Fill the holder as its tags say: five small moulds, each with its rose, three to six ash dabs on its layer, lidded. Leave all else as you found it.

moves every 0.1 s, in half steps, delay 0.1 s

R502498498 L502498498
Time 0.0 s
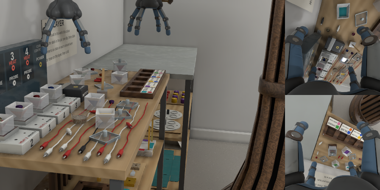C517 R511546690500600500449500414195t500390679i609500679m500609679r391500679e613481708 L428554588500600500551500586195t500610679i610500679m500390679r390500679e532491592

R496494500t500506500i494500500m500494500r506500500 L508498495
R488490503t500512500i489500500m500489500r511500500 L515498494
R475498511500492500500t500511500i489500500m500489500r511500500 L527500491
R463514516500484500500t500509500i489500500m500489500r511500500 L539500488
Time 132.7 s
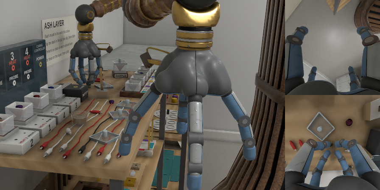C517 R443595621500600500413500450029t500476678i524500679m500525678r476500679e519489683 L522569393500600500503500600195t500610679i610500679m500390679r390500679e502510494

R496486496e487490495
R502478502
R513478509
R521482512
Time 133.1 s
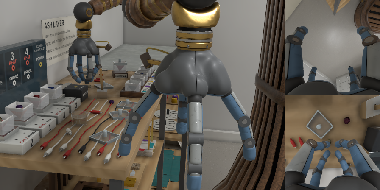C517 R442592621500600500413500450029t500476678i524500679m500525678r476500679e518487683 L521569393500600500503500600195t500610679i610500679m500390679r390500679e502510494

R519490510
R513496507
hold
hold
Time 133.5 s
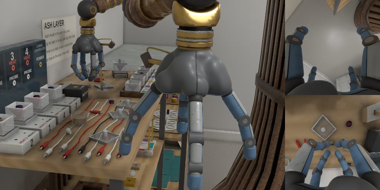C517 R445590623500600500413500450029t500476678i524500679m500525678r476500679e521486686 L522569393500600500503500600195t500610679i610500679m500390679r390500679e502510493

R502498500
hold
R504498500500498500500t500501500i498500500m500498500r502500500
R502502500500486500500i497500499m500497499r504500499
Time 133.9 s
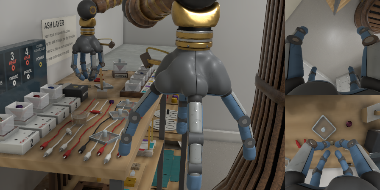C517 R445590622500600500413500450029t500476678i524500679m500525678r476500679e521486687 L521569393500600500503500600195t500610679i610500679m500390679r390500679e502510494

R502506502500474500500t500503499i495500498m500495498r506500498
R502508502500470500500t500499500i500501500m500499500r501500500
R502506502500468500500t500503499i496500499m500496499r504500498e489490495
R502504500500468500500t500500501i502500501m500501501r497500501
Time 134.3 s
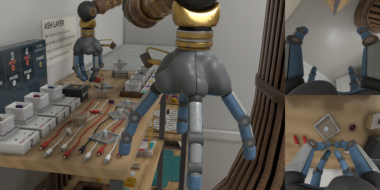C517 R445592623500600500425500434025t500477678i521500678m500522678r480500678e520485686 L522569393500600500503500600195t500610679i610500679m500390679r390500679e502510494

R500504500500468500500t500501499i499500499m500499499r501500499
R502506502500468500500t500499501i502500501m500502501r497500501
R502504502500468500500m500502501r498500501
R502504500500468500500e489490495
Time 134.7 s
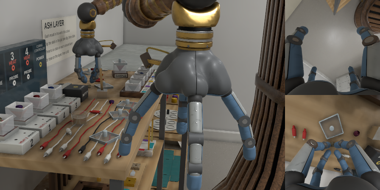C517 R445593623500600500444500417024t500478678i521500678m500521678r479500678e518483686 L521569393500600500503500600195t500610679i610500679m500390679r390500679e502510494

R502506500500470502500i501500501m500501501
R502508502500472500500
R502510502500476500500
R502516500
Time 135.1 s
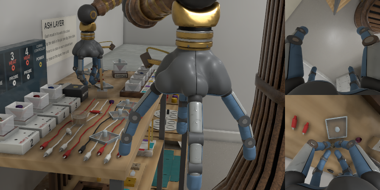C517 R445595623500600500464500407026t500477679i523500679m500523679r478500679e517482686 L522569393500600500503500600195t500610679i610500679m500390679r390500679e502510494

R502520500500496500500t500503500i497500500m500497500r502500500
R502514500t500505500i495500500m500495500r504500500
R502504500t500505500i495500500m500495500r505500500
Rt500505500i494500500m500494500r505500500
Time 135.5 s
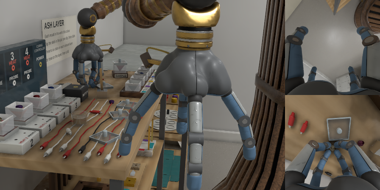C517 R445599623500600500468500405019t500481679i520500679m500520679r480500679e517484684 L521569393500600500503500600195t500610679i610500679m500390679r390500679e502510494

Rt500501499i498500499m500498499r501500499
Rt500503498i494500497m500494497r505500497
Rt500504497i494500495m500493495r506500496
R502498500i494500497m500494497
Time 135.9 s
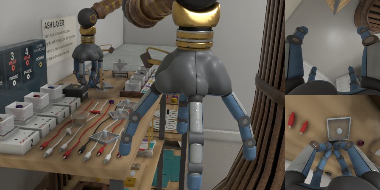C517 R445599623500600500468500405016t500482679i518500679m500518679r482500678e517484684 L522569393500600500503500600195t500610679i610500679m500390679r390500679e502510494

R508482499500502500500r505500498
R516466500500504500500r504500498e503480514
R540456502500510500500e517476530
R567454503500520500500e535484543
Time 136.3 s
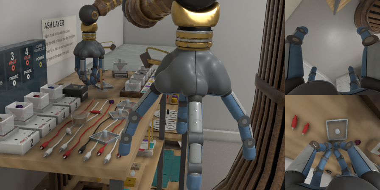C517 R447594623500600500465500406015t500483678i517500679m500518679r482500678e518482686 L521569393500600500503500600195t500610679i610500679m500390679r390500679e502510493

R585460503500528500500e547494547
R593468504500532500500e553500545
R591476502500534498500e554506538
R589480503500536498500e554512533
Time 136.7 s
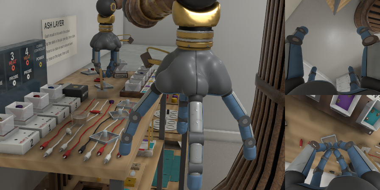C517 R466586624499600500446500416015t500483678i517499679m500517679r482500678e528479697 L522569393500600500503500600195t500610679i610500679m500390679r390500679e502510493

R591484502500536498500e558516532
R593488502500534498500e561518530
R593492502500530498500e561518524
R587496501500524498500e556516520
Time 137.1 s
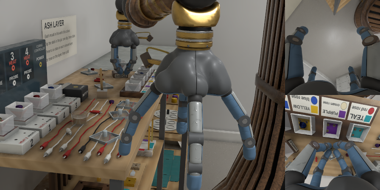C517 R486583624499600500425499434015t500483678i517499679m500517679r482500678e543482705 L521569393500600500503500600195t500610679i610500679m500390679r390500679e502510494

R566508501500516498500e541516512
R542518500500510498500
R520526500
R508528499
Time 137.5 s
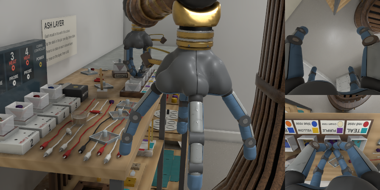C517 R499585624500600500418500443015t500483678i517499679m500517679r482500678e553486708 L522569393500600500503500600195t500610679i610500679m500390679r390500679e502510494

R502518500500500500500
R502506500t500502499i496501498m500496498r503499499
Rt500501499i499500499m500499499r501500499
R502496500t500499500i501500500m500501500r499500500
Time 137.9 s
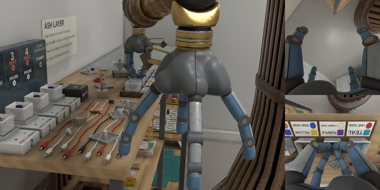C517 R499589624500600500418500443015t500483678i517500679m500517679r482500678e554488708 L521569393500600500503500600195t500610679i610500679m500390679r390500679e502510494

R502492500t500499500i501500500m500501500r499500500
R502490500t500498500i502500500m500502500r498500500
R500492500t500497500i503500500m500503500r497500500
Rt500496500i504500500m500504500r496500500
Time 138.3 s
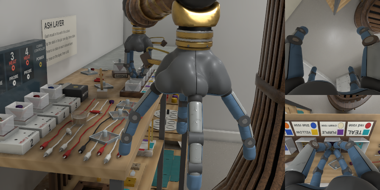C517 R499588624500600500418500443019t500481678i519500679m500519679r481500678e554487708 L522569393500600500503500600195t500610679i610500679m500390679r390500679e502510494

R502498500i504500500m500504500
Rt500497500i503500500
R502496500
R500480498
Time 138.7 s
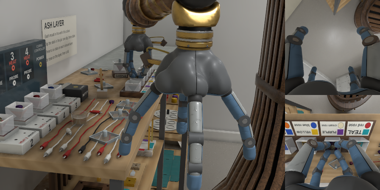C517 R499587624500600500418500443027t500477678i523500679m500523678r477500678e554487708 L522569393500600500503500600195t500610679i610500679m500390679r390500679e502510494

R491466495r499500500
R470466483500496500500
R448476469500492500500
R427492457500486500500
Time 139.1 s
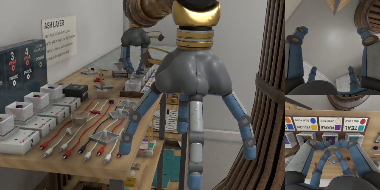C517 R494581622500600500419500441028t500476678i524500679m500524679r476500678e551485707 L522569393500600500503500600195t500610679i610500679m500390679r390500679e502510494

R412506451500480500500e408502445
R408518447500480500500e407502439
R410524449500480502500e417504436
R421526456500482502500
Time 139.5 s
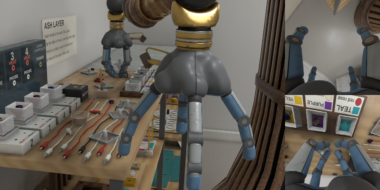C517 R474584611501600500428501430028t500476678i524500679m500524679r476500678e532486697 L521569393500600500503500600195t500610679i610500679m500390679r390500679e502510494

R434526465500486502500
R455524477500492502500
R474522487498496504500
R489512495498498504500
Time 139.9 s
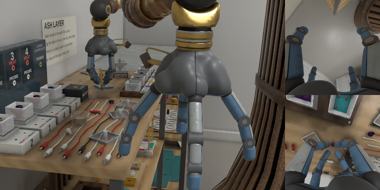C517 R461590604501600500435501424028t500476678i524500679m500524679r476500678e520487685 L521569393500600500503500600195t500610679i610500679m500390679r390500679e502510494

hold
hold
hold
R502516500
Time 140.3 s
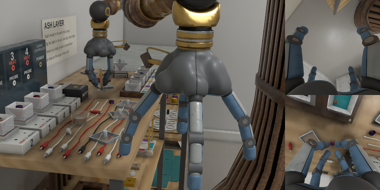C517 R460591604500600500436500423028t500476678i524500679m500524679r476500678e519488684 L522569393500600500503500600195t500610679i610500679m500390679r390500679e502510494

R504532500
R504536500
R502530500t500502500i498500500m500498500r501500500
R502518500t500507500i495500500m500495500r507500500e495504490
